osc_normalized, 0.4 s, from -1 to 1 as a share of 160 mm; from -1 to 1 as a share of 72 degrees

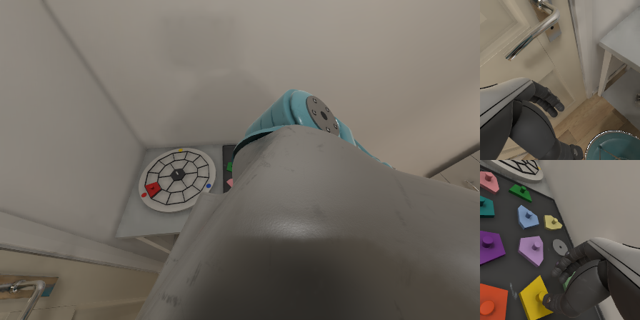R -61 -620 72, 1 1 -100, 91 -42 0, 27, tips 16 26 124, 24 68 125, 7 68 125. L 311 109 172, -37 -30 -88, -87 -22 44, 60, tips 15 -9 124, 21 -84 125, 4 -84 125. Base. Head -73 52. Camera 56 -72 672, 18 -59 -78, -96 -29 0

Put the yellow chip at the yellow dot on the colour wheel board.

[-0.023, -0.002, -0.037, 0.000, 0.000, 0.000, 0.43, 0.000, 0.000, 0.000, 0.000, 0.000, 0.000, 0.000, 0.000, 0.000, 0.000, 0.000, 0.000, 0.000, 0.000, 0.000, -0.25, 0.000, 0.000, 0.000, 0.000, 0.000, 0.000, 0.000, 0.000, 0.000, 0.000, 0.000, 0.000, 0.000, 0.000]
